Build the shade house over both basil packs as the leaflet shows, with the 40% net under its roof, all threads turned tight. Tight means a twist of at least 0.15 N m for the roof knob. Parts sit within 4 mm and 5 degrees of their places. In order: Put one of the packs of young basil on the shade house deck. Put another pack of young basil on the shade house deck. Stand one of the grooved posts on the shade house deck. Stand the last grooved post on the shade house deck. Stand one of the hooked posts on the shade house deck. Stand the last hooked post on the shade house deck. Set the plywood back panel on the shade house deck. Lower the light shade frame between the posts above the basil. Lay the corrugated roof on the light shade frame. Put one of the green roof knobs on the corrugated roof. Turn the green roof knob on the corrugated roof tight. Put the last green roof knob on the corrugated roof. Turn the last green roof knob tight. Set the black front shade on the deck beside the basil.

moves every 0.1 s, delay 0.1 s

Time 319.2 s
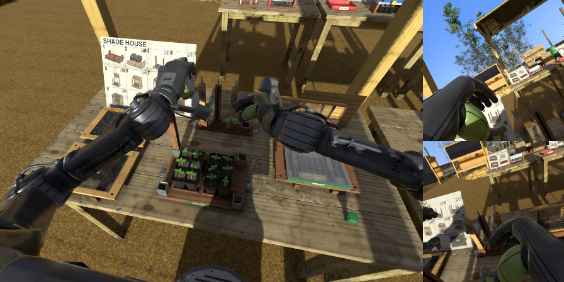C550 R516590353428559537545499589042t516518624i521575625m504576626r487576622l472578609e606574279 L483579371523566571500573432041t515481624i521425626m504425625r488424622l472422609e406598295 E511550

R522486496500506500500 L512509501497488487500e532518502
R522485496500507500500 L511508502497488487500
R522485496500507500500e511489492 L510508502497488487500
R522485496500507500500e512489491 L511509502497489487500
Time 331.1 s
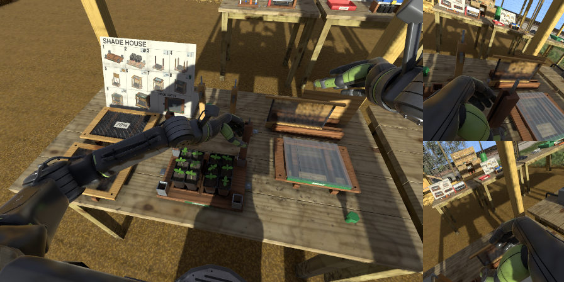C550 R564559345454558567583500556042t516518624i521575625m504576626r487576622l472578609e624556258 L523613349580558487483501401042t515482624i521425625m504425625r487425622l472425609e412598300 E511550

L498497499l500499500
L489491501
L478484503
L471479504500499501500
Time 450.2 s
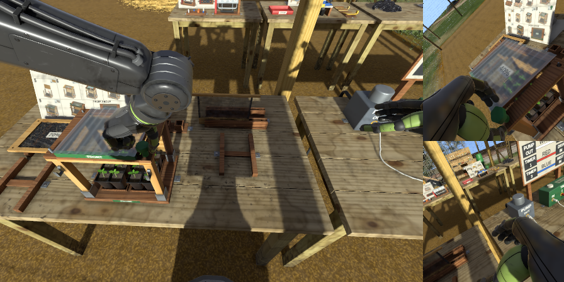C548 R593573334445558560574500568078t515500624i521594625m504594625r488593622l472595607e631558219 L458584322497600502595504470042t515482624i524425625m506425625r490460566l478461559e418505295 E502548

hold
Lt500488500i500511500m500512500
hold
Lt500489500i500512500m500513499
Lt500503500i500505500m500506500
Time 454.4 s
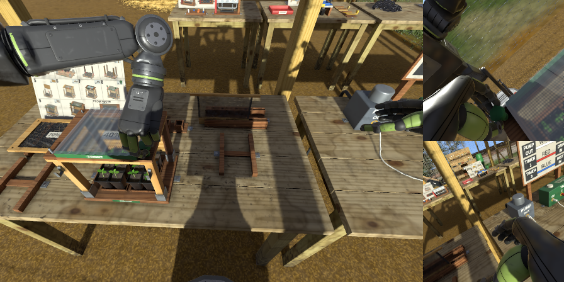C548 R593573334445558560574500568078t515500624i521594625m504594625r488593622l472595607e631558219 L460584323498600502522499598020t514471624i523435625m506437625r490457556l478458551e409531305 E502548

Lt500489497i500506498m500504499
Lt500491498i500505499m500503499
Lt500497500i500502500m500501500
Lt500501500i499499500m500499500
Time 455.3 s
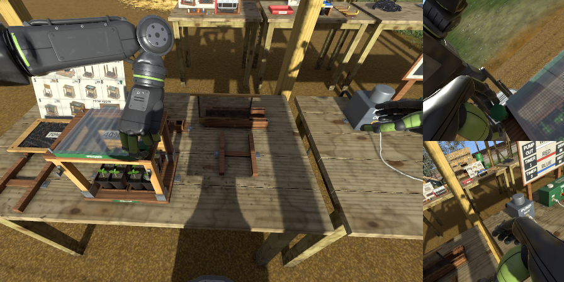C548 R593573334445558560574500568078t515500624i521594625m504594625r488593622l472595607e631558219 L460584323497600502521499598033t514478625i523428626m506430625r490457557l478459552e410531305 E502548

L499499499r500501504l501500503
Lt501500500r500500504l500499503
L499499499500496500500r500500502l500500502
L499499500501479499500r500500502
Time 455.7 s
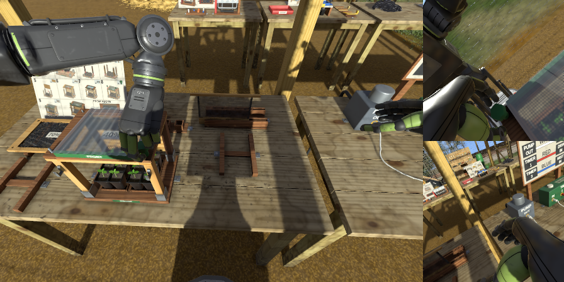C548 R593573334445558560574500568078t515500624i521594625m504594625r488593622l472595607e631558219 L460584323497600502521499598043t514482625i524424626m506424625r490459563l478460557e410531305 E502548

L498500500502460499500r500500502e477502488
L497500500502450498500r500500502l501500501
L497499500502449498500r500501501e467501478
L498498500502449498500r500501501l500501501
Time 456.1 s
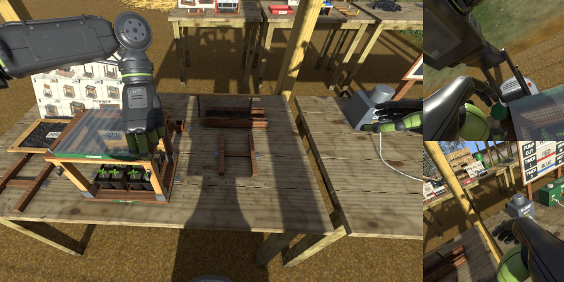C548 R593573334445558560574500568078t515500624i521594625m504594625r488593622l472595607e631558219 L460584323497600502472497596042t515482625i524424626m506424625r490459565l478460559e401532300 E502548

L498499499502449498500e466500470
L498499500502448498500
L498499499502449498500e469499465
L497499499502449499500
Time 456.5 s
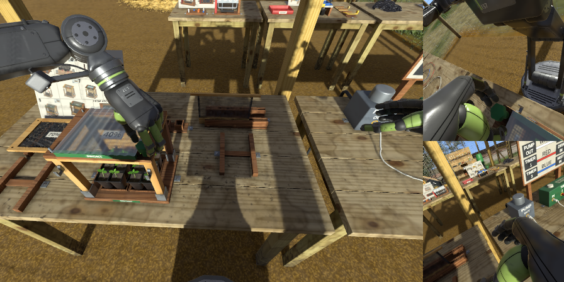C548 R593572334445558560574500568078t515500624i521594625m504594625r488593622l472595607e631558219 L459584324497600502413496549042t515482625i524424626m506424625r490460566l478461560e387531288 E502548

L497499499502450499500
L498499498502453498500e483494469
L499499498502457498500
L499499498502459499500
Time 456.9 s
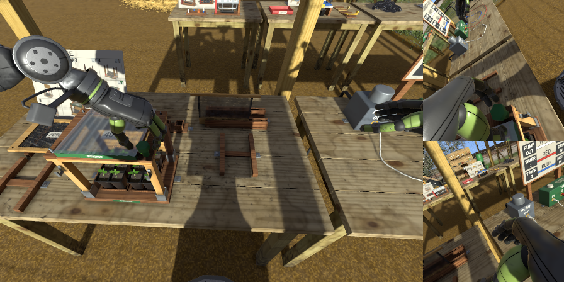C548 R593573334445558560574500568078t515500624i521594625m504594625r488593622l472595607e631558219 L459584324497600501403497477042t515482625i524424626m506424625r490460566l478461560e377530274 E502548

L499499498502461499500
L499499498502462499500e500498498
L499499498501461500500e502506509
L499499499501458500500e508506520
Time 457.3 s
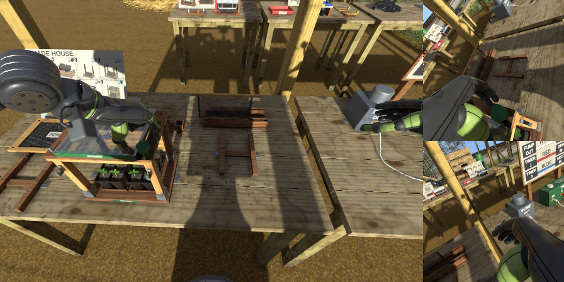C548 R593573334445558560574500568078t515500624i521594625m504594625r488593622l472595607e631558219 L458584323497600502431500427042t515482625i524424626m506424625r490460566l478461560e376527269 E502548

L499499499502456499500
L500499499502453499500
L500499499502451499500
L500499498502449500500e546470536
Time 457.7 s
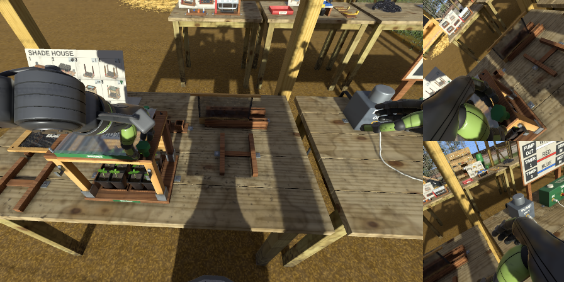C548 R593573334445558560574500568078t515500624i521594625m504594625r488593622l472595607e632558219 L458584323498600502490501401042t515482625i524424626m506424625r490460566l478461560e382525279 E502548

L500498498502448500500e552469532
L500498498502448500500
L499499498501448500500e550479522
L499499498501448500500e548476513
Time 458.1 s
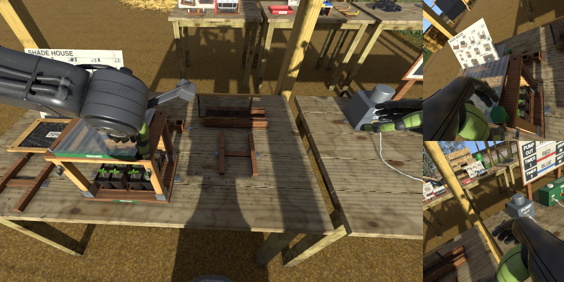C548 R593573334445558560574500568078t515500624i521594625m504594625r488593622l472595607e631558219 L458584323498600503561503421042t515482625i524424626m506424625r490460566l478461560e402514293 E502548

L499498498502456500500e541476504
L500498498501476500500
hold
hold
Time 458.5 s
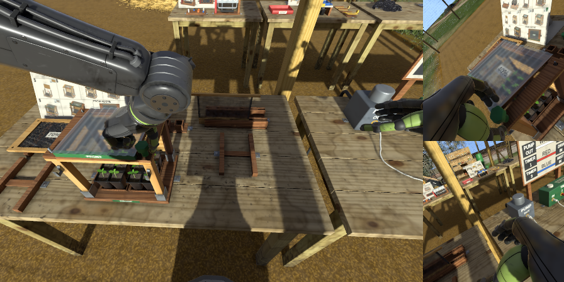C548 R593573334445558560574500568078t515500624i521594625m504594625r488593622l472595607e631558219 L459584322497600503595504469042t515482625i524424626m506424625r490460566l478461560e417506295 E502548

hold
hold
Lt500496500i500504500m500504500
Lt500488500i500513500m500512500
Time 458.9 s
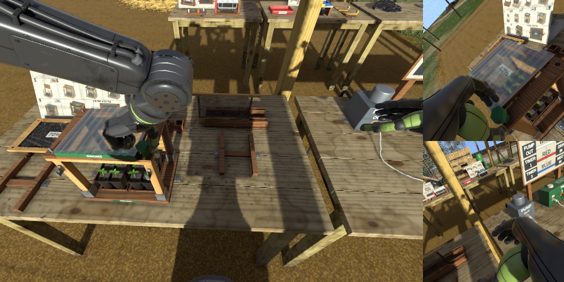C548 R593572334445558560574500568078t515500624i521594625m504594625r488593622l472595607e631558219 L459584322497600502595504469042t515482625i524424626m506424625r490460566l478461560e418506296 E502548

Lt500488500i500513500m501512500
L498500499t500489500m500511500
Lt500497499i499501499m500500499r500500499
Lt501490496i499504498m500501498r500500497l501499498
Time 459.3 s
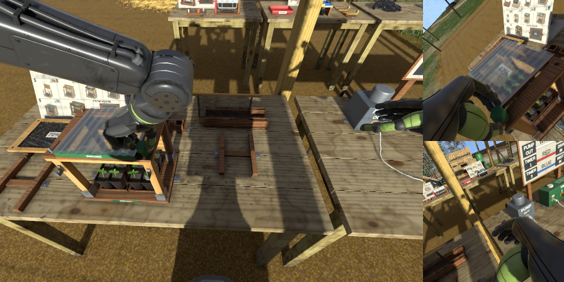C548 R593573334445558560574500568078t515500624i521594625m504594625r488593622l472595607e631558219 L459584322497600502595504469022t515473625i524435626m506436626r490460566l478461560e417506296 E502548

Lt501485495i498506498m500503497
Lt501489497i499506498m500503498r500500497l501499497
L499499499500501500500t501489497i499508498m500505498r500500497
L498499499499517500500r500500497l500500498
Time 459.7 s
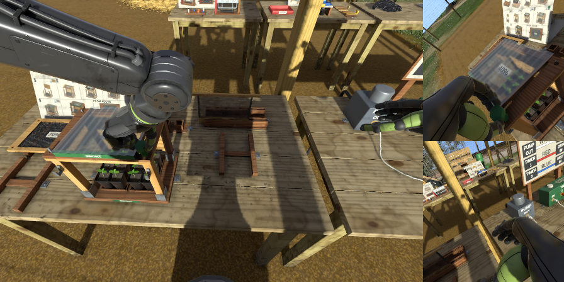C548 R593573334445558560574500568078t515500624i521594625m504594625r488593622l472595607e631558219 L459584322497600502595503469021t515471624i524434625m506435624r490460563l479460557e417506296 E502548

L498500500499537500500m500505499r500500497l500500498e477499488
L497500499498548501500
L498500499498551501500t501486497i499508498m500505499r500499497l500499498
L498501500498551500500t501484496i499509498m500506498l500499498e452517476
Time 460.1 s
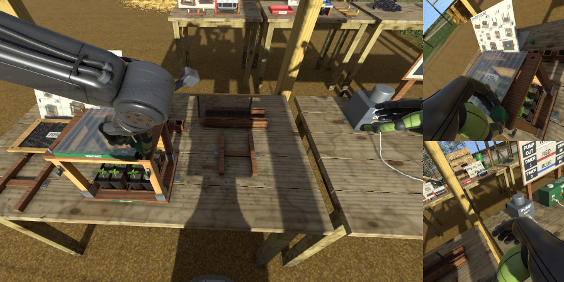C548 R593573334445558560574500568078t515500624i521594625m504594625r488593622l472595607e631558219 L458584322497600502571503430021t515471624i524435625m506436625r490460560l479460555e408507291 E502548

L499501500498551500500t501482494i498510497m500507497r500499498l500499498
L500502500498551501500r500499498l500499498
L500502500498550501500e458532470
L499502500498547500500t501482495m499506498r499499499
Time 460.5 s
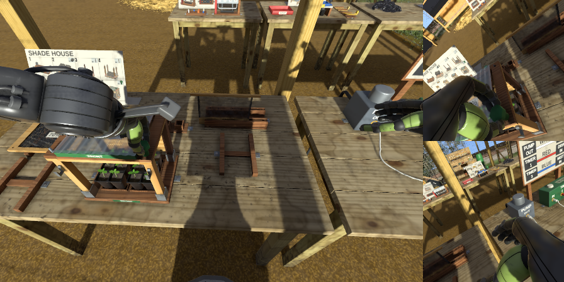C548 R593573334445558560574500568078t515500624i521594625m504594625r488593622l472595607e631558219 L459584323497600502503502400020t515471624i524436625m507437624r490459557l478459552e388516280 E502548

L499502500498543500500
L499502501498541500500
L500502501498540500500
L500502501498539500500e494521502
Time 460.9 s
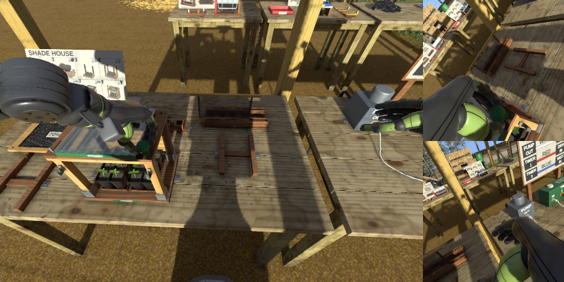C548 R593572334445558560574500568078t515500624i521594625m504594625r488593622l472595607e631558220 L459584324496600502440500420020t515472624i523436625m506437624r490458556l478458551e376527271 E502548

L500502501498541500500e498527511
L500502501497543501500e503527519
L500502500497545501500
L501502500497548501500
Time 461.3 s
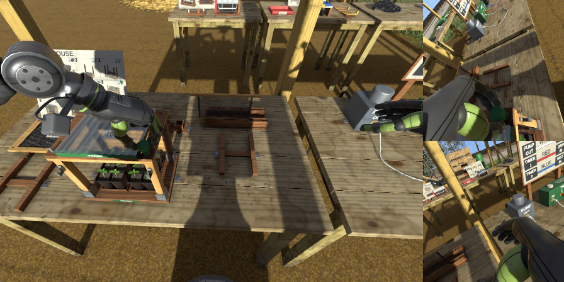C548 R593573334445558560574500568078t515500624i521594625m504594625r488593622l472595607e631558219 L459584324497600503405498469020t515472624i523436625m506437624r490458556l478458551e375537275 E502548

L501501500497551501500
L501501499497552501500
L501501499497552501500e532499536
L501501499497551502500
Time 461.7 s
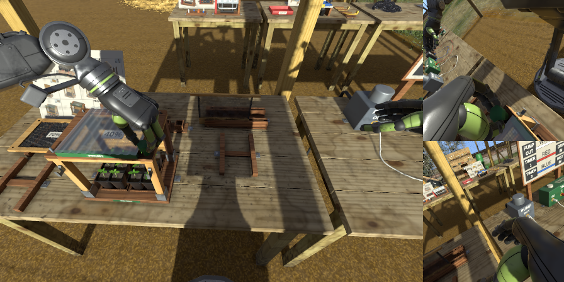C548 R593573334445558560574500568078t515500624i521594625m504594625r488593622l472595607e631558219 L459584324497600503409496541020t515472624i523436625m506437624r490458556l478458551e384540288 E502548

L501501498498551502500e537496532
L501500498498551502500e538492528
L501500498498552502500t501481494i499509498m500504499r500499500
L500500498498552502500e536487519
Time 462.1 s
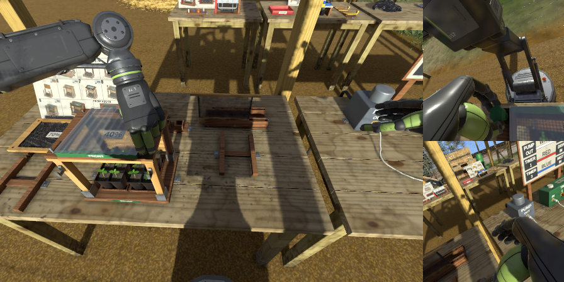C548 R593573334445558560574500568078t515500624i521594625m504594625r488593622l472595607e631558219 L460584324498600503463497593020t515472624i523436625m506437624r490458556l478458551e398538300 E502548

L500500498498543502500e530477511
L499500498499524502500
hold
Lt500484495i499509497m501504499
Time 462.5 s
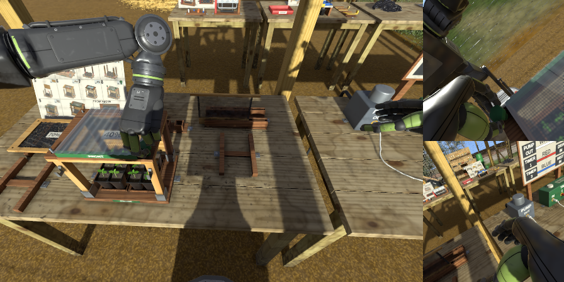C548 R593573334445558560574500568078t515500624i521594625m504594625r488593622l472595607e631558219 L460584323498600502521498598020t515471624i524435625m506437624r490457556l478458551e409532305 E502548

Lt500482494
hold
Lt501482494m500505498
Lt501489497i499506499m500503499
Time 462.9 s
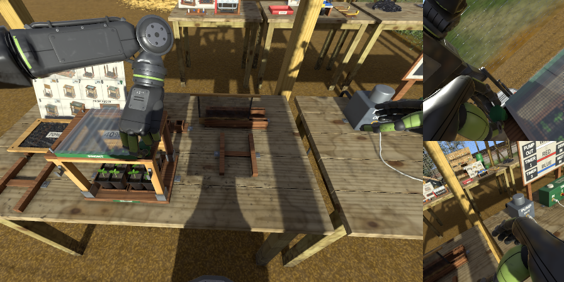C548 R593573334445558560574500568078t515500624i521594625m504594625r488593622l472595607e631558219 L460584323498600502522499598020t514471624i524436625m507436625r490457556l478458551e409532305 E502548

Lt500498500i500501500m500501500
Lt500502500i500498500m500499500
Lt500504500i500496500m500496500
Lt500507500i500492500m500492500r500501501l500501501
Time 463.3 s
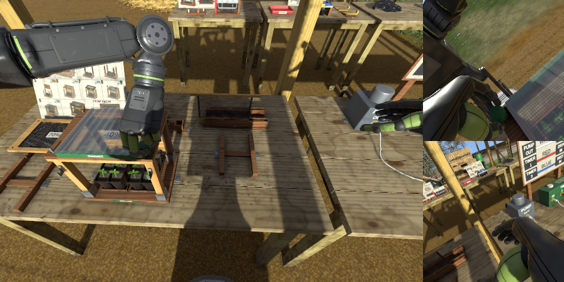C548 R593573334445558560574500568078t515500624i521594625m504594625r488594622l472595607e631558219 L460584323497600502522499598024t514473624i525434625m507435625r490457556l478458551e409532305 E502548

Lt501509500i499491500m500490501r500501504l500500503
Lt501506500l501502505
Li499498500r500501507l500501503
Ll501502503
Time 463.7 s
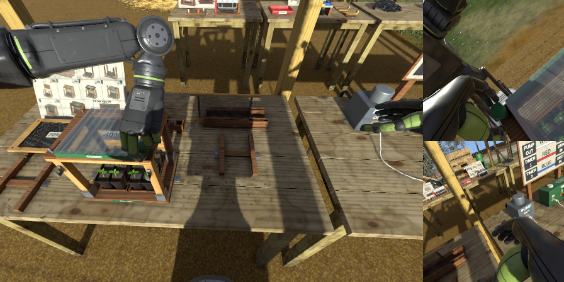C548 R593573334445558560574500568078t515500624i521594625m504594625r488593622l472595607e631558219 L460584323497600502521499598042t515481624i524425625m507425625r490459560l478460555e409532305 E502548

Lr500501504l501501503
L499499499500492500500r500500502
L499499499501473499500l500500502e486499492
L498499500502456499500r500500501
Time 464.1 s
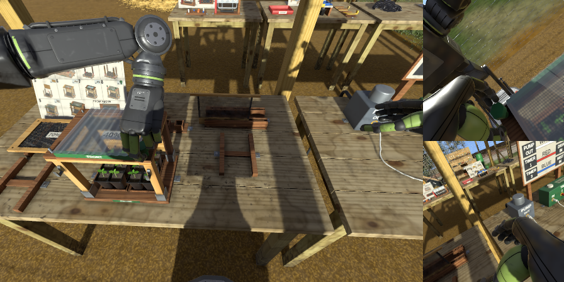C548 R593573334445558560574500568078t515500624i521594625m504594625r488593622l472595607e631558219 L460584323497600502512499599042t515482624i524425625m507425626r490460565l479461558e409532305 E502548

L497499500502450499500e469500481
L497499499502449498500
L497499499502449498500e465499472
L497499499502449498500
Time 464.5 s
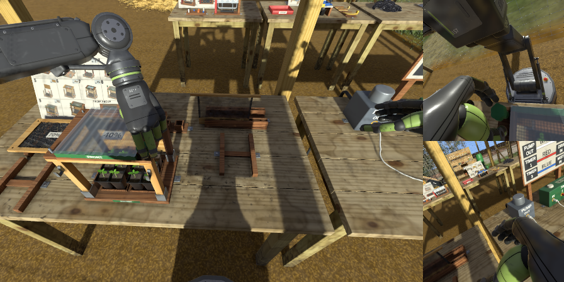C548 R593573334445558560574500568078t515500624i521594625m504594625r488594622l472595607e631558219 L460584323497600502441496581042t515482624i524425625m507425626r490460566l478461559e397532297 E502548

L498499499502449498500
L498499499502449498500e470500465
L497500499502449499500
L498499499502451499500
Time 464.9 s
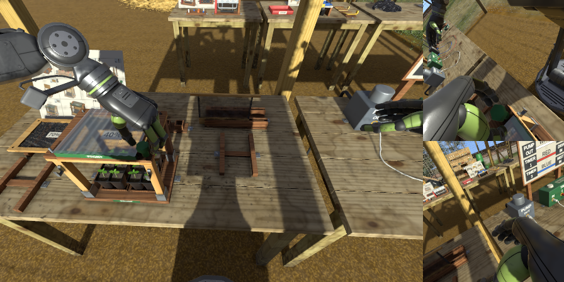C548 R593573334445558560574500568078t515500624i521594625m504594625r488593622l472595607e631558219 L459584324496600502402496517042t515482624i524425625m507424626r490460566l478461559e383532283 E502548

L499499498502455498500e485495472
L499499498502458498500
L498499498502460499500
L499499498502461499500
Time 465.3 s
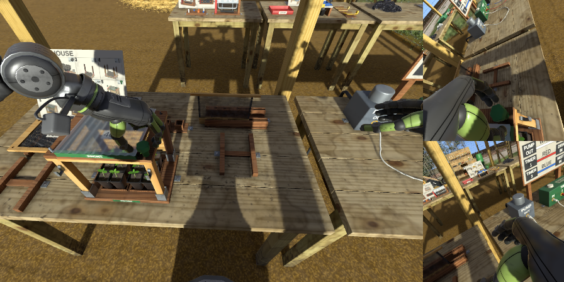C548 R593573334445558560574500568078t515500624i521594625m504594625r488593622l472595607e631558219 L459584324497600502412498453042t515482624i524425625m507424626r490460566l478461559e376530271 E502548

L499499498501460499500
L499499499501459499500
L499499499502459500500
L499499499502457500500
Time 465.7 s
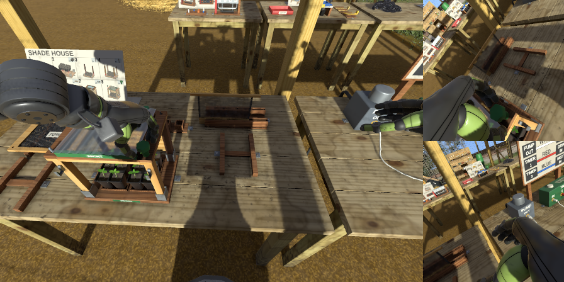C548 R593572334445558560574500568078t515500624i521594625m504594625r488594622l472595607e631558219 L458584323497600502454500411042t515482624i524425625m507424626r490460566l478461559e377525270 E502548

L499498499502453499500e533470527
L499498499502451499500
L500499499502450500500e551469533
L500500498502449500500
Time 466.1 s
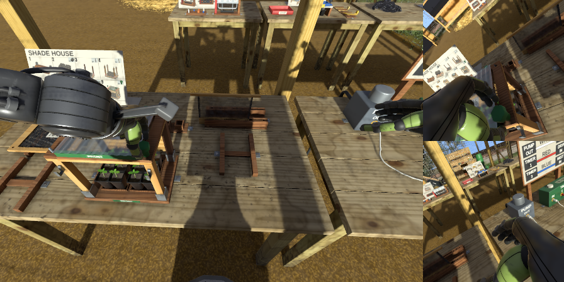C548 R593573334445558560574500568078t515500624i521594625m504594625r488593622l472595607e631558219 L458584323498600502521503402042t515482624i524425625m507424626r490460566l478461559e390514281 E502548

L500499498502448499500e552480526
L500499498501448499500
L500499498501448499500
L500499498501462499500
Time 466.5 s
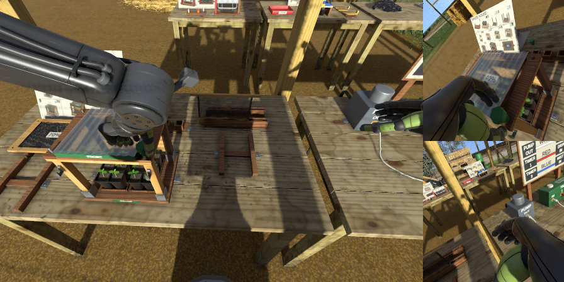C548 R593573334445558560574500568078t515500624i521594625m504594625r488593622l472595607e631558219 L458584322497600502583503445042t515482624i524425625m507424626r490460566l478461559e410506292 E502548

L499499498500483500500
hold
hold
L499500499500500500500
